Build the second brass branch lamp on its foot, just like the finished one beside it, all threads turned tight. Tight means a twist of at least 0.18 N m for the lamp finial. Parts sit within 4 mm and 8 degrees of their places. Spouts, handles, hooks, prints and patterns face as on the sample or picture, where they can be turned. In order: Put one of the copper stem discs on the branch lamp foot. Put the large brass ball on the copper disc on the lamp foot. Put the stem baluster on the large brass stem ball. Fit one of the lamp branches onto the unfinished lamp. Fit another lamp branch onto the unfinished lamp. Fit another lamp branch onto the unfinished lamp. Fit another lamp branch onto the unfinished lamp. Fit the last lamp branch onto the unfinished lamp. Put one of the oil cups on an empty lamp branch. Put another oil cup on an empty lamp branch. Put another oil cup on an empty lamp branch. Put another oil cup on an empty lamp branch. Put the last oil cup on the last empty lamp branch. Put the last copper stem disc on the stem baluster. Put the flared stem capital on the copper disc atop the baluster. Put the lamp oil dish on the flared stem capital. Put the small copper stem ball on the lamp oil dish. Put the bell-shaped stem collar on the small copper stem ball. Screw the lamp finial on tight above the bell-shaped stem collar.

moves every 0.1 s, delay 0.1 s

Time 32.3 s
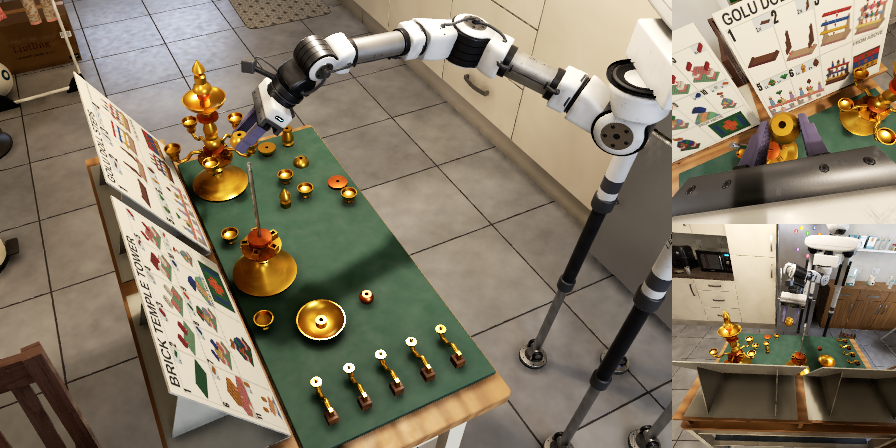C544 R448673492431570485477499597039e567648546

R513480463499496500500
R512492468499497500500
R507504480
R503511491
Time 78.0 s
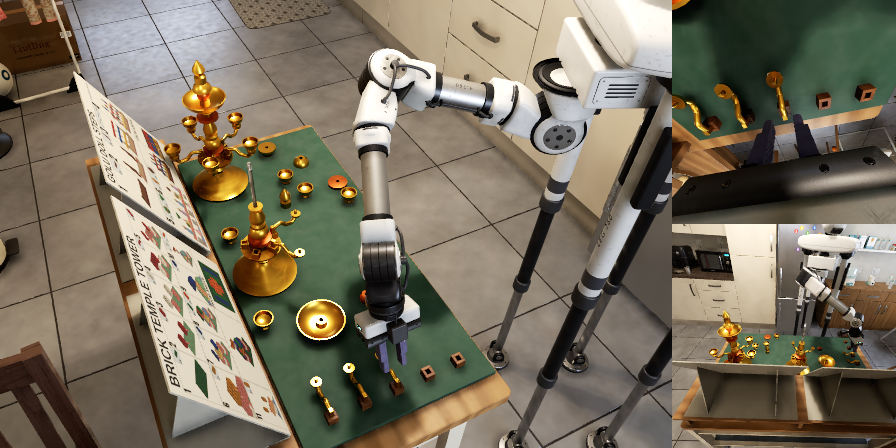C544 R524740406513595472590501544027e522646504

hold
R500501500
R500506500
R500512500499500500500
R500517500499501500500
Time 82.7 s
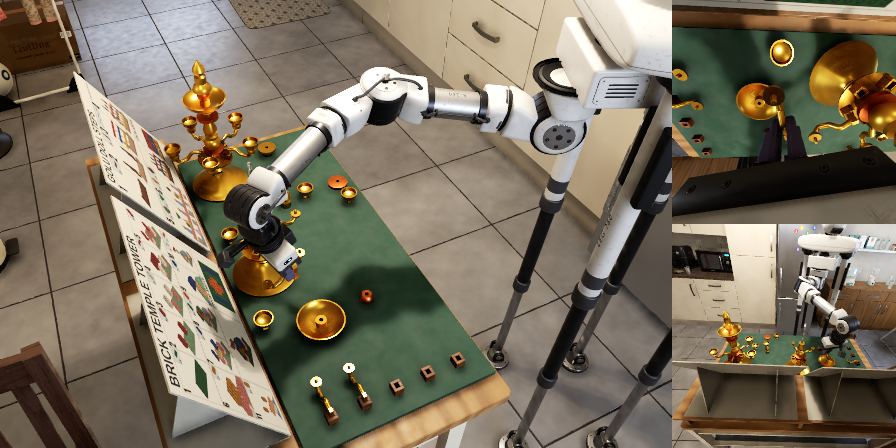C544 R471721449519596519430500572009e519656506

R480494515499480500500
R480493515500481500500
R480493514500481501500
R480493514500480501500
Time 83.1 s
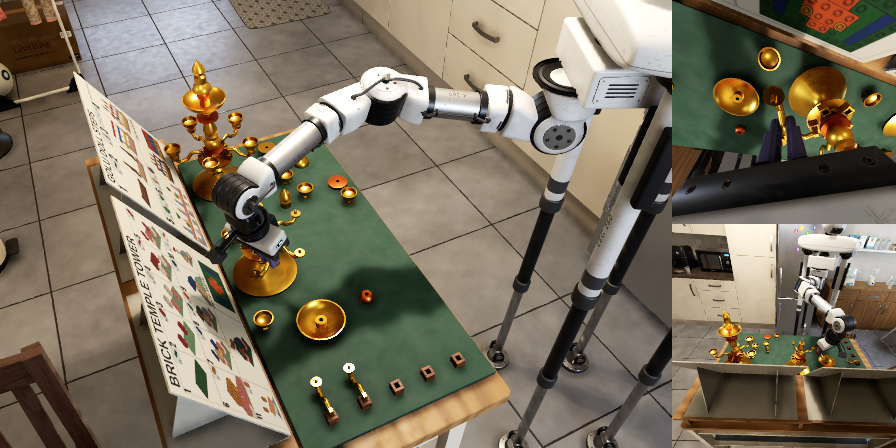C544 R462718455513597523413500549009e519655505

R480495516500480500500
R481499517500482500500
R484504517500484501500
R490510515499489501500
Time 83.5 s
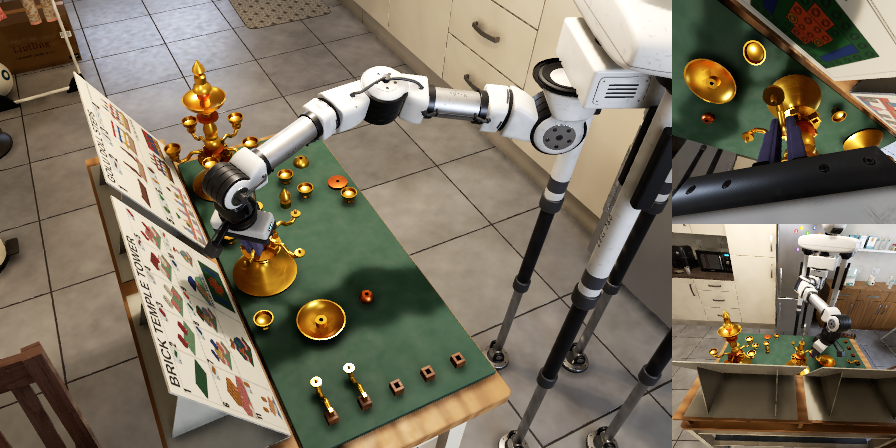C544 R454718462506597525403499524009e519655506

R496513512499494500500
R499509507
hold
hold
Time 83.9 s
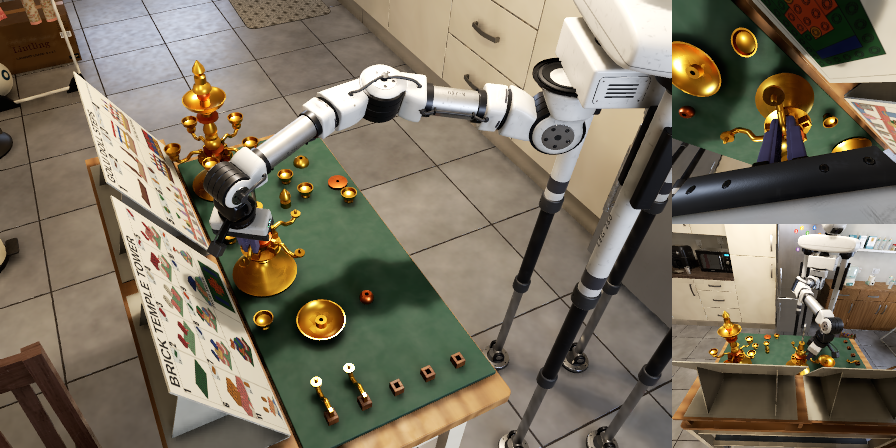C544 R453721465504597525402500519009e519657509

hold
R500504500
R501509500501500500500
R501512499
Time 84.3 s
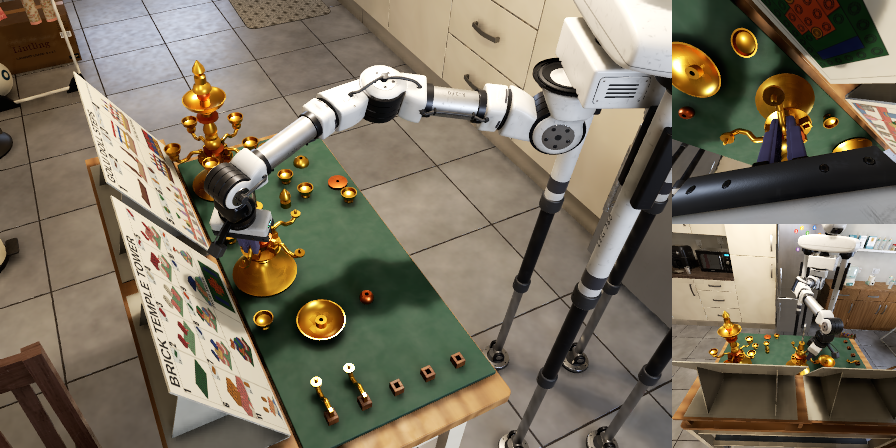C544 R453723465504597525402500519009e519658509

R500512499
R500508500
hold
hold
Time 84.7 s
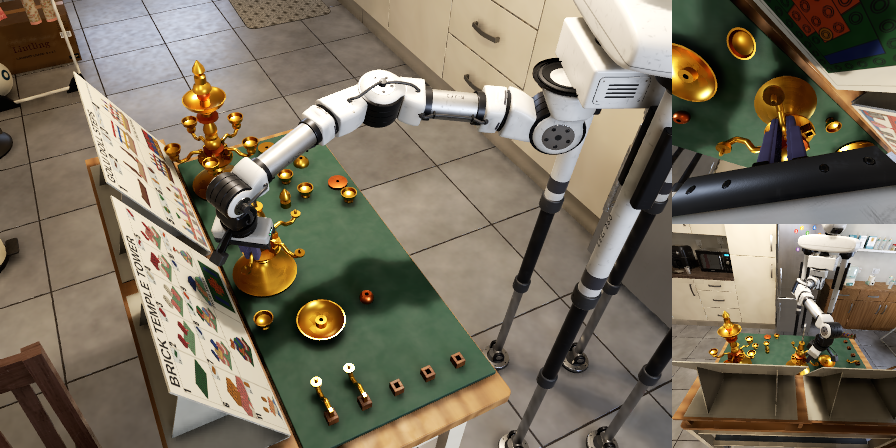C544 R453726465504597526402499519009e519659509

R500501500500500500514
R500500500
hold
hold
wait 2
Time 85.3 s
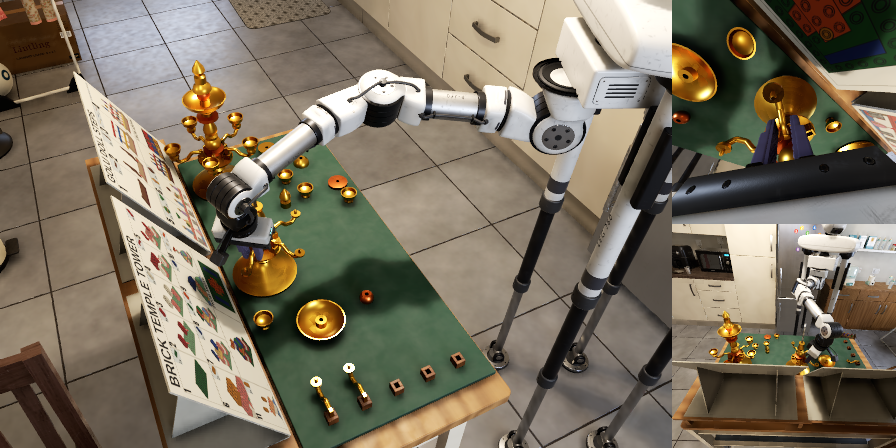C544 R453726465504597526402499519023e519659509

hold
hold
R499491496
R499482491500501500504
R504479485500507500500
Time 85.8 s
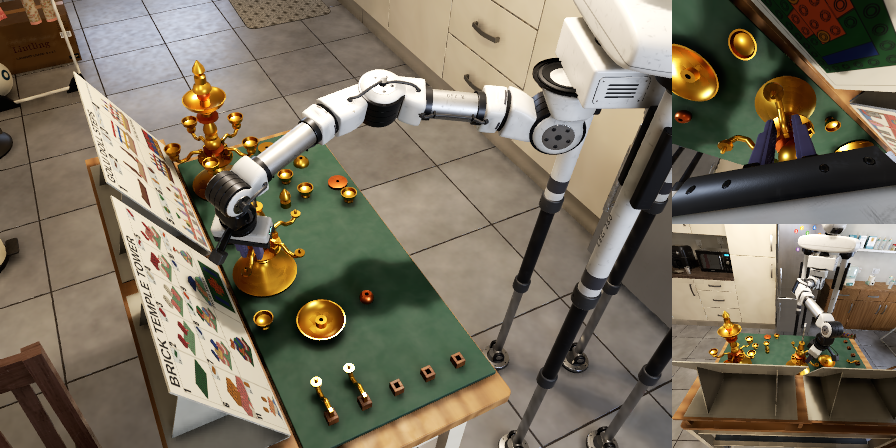C544 R453724464504597526402499519023e519659508

R510482482500513500500
R514488481500517500500
R516494482500518500500
R516498483500519500500
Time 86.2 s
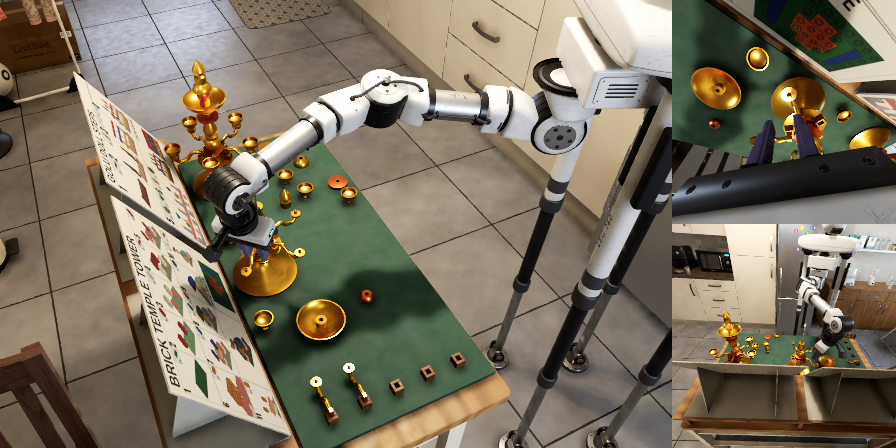C544 R458717456510597524409499541027e519656503

R516499483501519499500
R517500483501519499500
R517501483500519500500
R516502483500519500500
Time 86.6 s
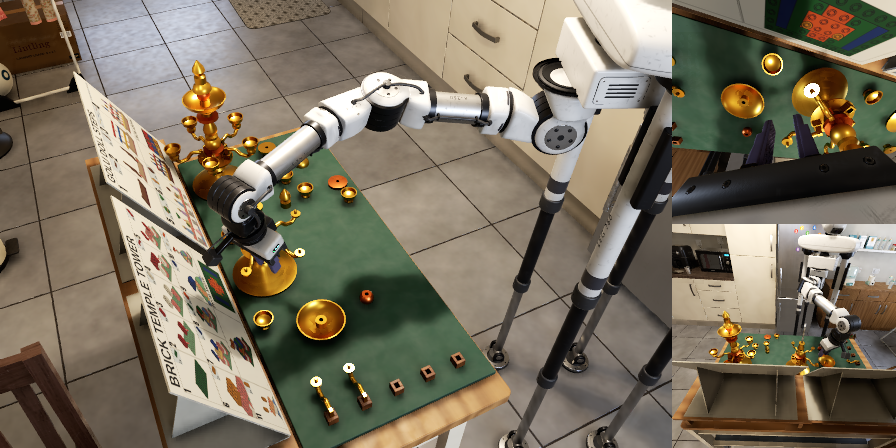C544 R465717449516596521422499562027e519656501

R515503483500519499500
R516504483500519499500
R516506483500519500500
R515507483500520500500
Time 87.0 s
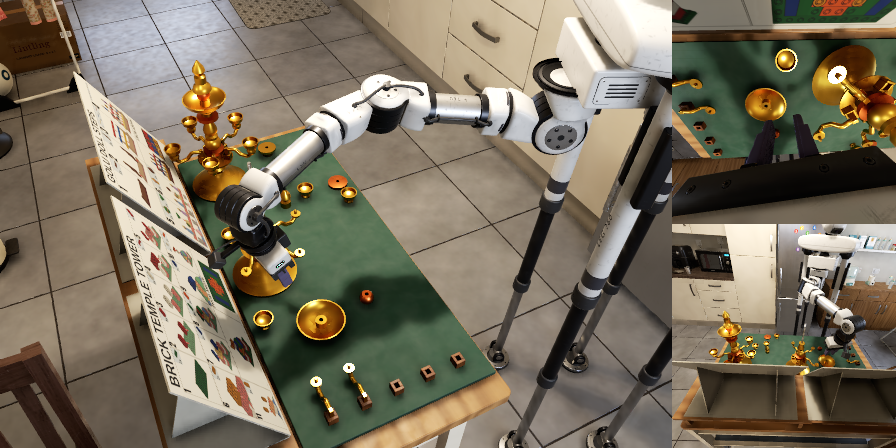C544 R472719441522596515445500583027e519657500

R515508483500520499500
R515508484500519499500
R515508483500519499500
R514508483500519500500
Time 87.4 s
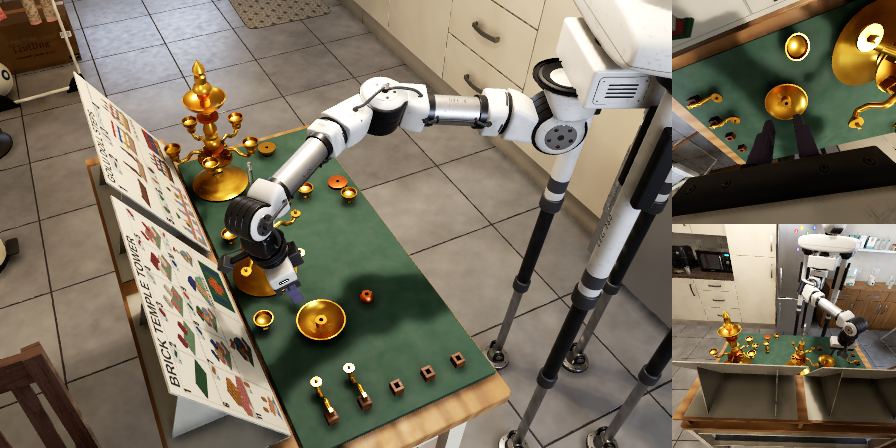C544 R478722435526596509468500595027e519658500

R515509483500519500500
R515509484500519499500
R514508484500519499500
R514508483500519500500
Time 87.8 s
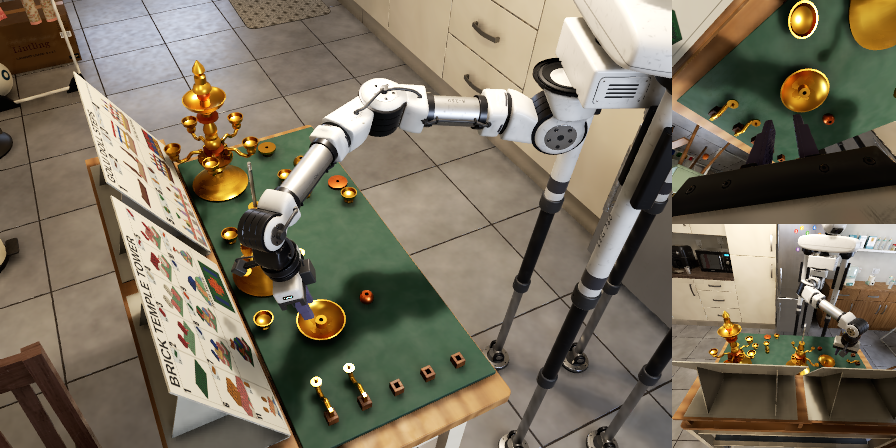C544 R484726428528596501496500600027e519659501

R514508483500519500500
R514508483499519499500
R514508484499520499500
R514508484500520500500
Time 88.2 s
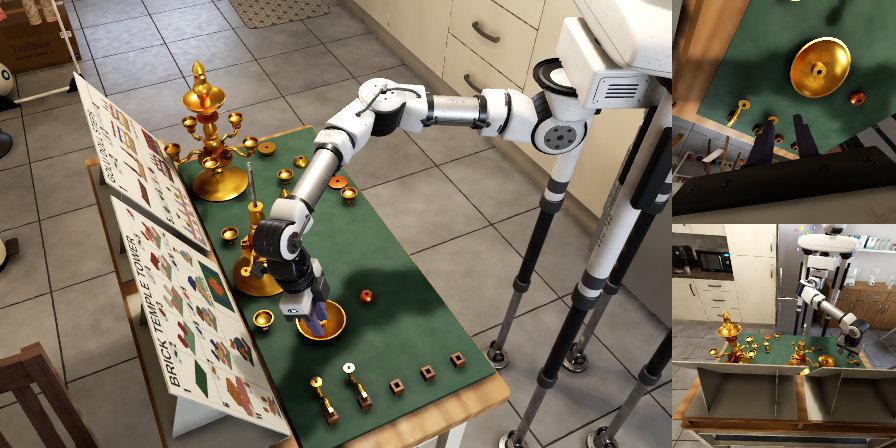C544 R491730420528596491528500596027e519660503

R514508483500519500500
R514508482500519500500
R513508483499519499500
R513508483499519499500
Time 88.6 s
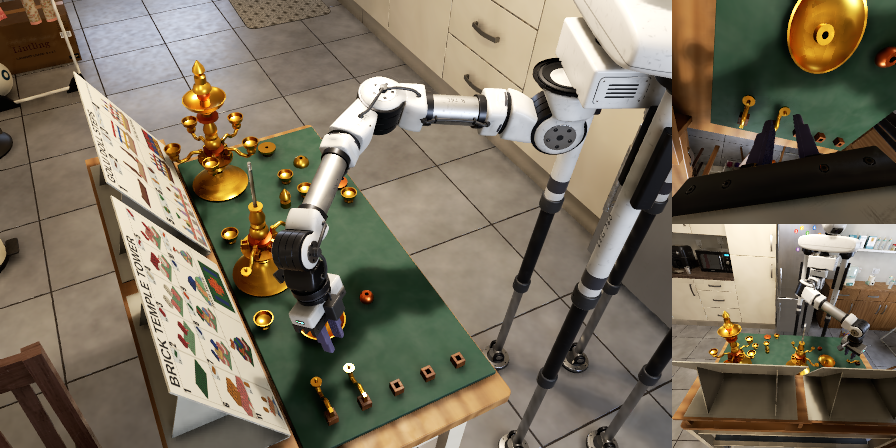C544 R497733412525596484553501584027e519660503

R513509484499519499500
R514508483500519500500
R514508483500519500500
R513508483500519500500
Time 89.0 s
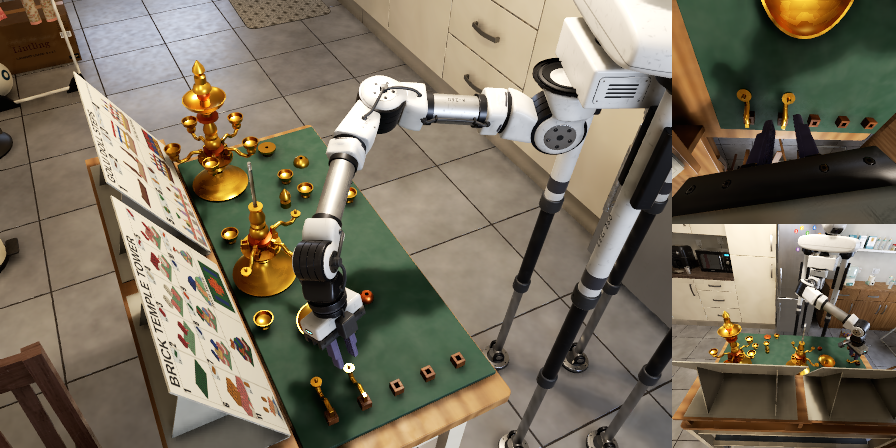C544 R502736406520595478573501569027e519659503

R512508485499519500500
R511507486499517500500
R510506489499513499500
R506503493500507500500
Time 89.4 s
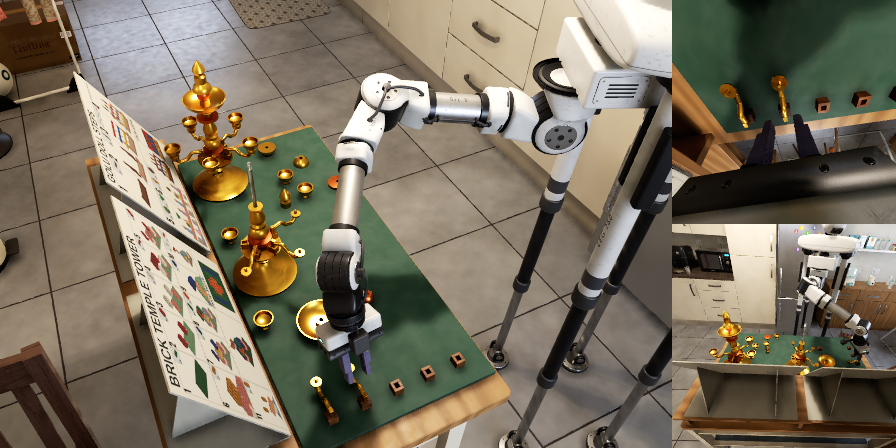C544 R508740399514595472589501546027e519656500

R502501498500503500500
hold
hold
R499506500
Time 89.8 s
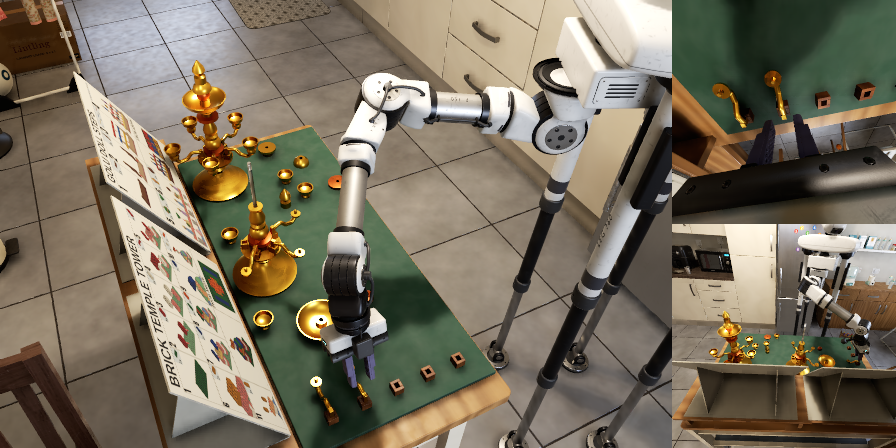C544 R509740399513595471590501543027e520656500

R499513500
R499518500
R499519500500501500500
R500516501
